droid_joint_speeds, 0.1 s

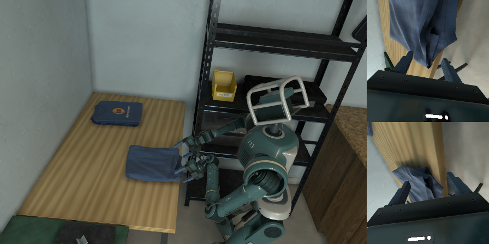R joints 16 58 -44 119 13 -51 -36, 484 -258 829, 75 9 -66, -65 -9 -75, 91. L joints 33 3 -75 100 -17 -99 -12, 436 -38 832, 76 12 -64, -64 -9 -77, 71. Torso joints 391. Base. Camera 296 1195 2025, 11 -83 -55, -98 -19 9

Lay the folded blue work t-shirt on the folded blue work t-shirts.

[-0.02, -0.09, -0.03, -0.15, -0.08, 0.09, -0.01, 0.17, -0.03, 0.01, -0.02, -0.13, -0.02, 0.13, 0.06, 0.36, 0.000, 0.000, 0.000, 0.00]
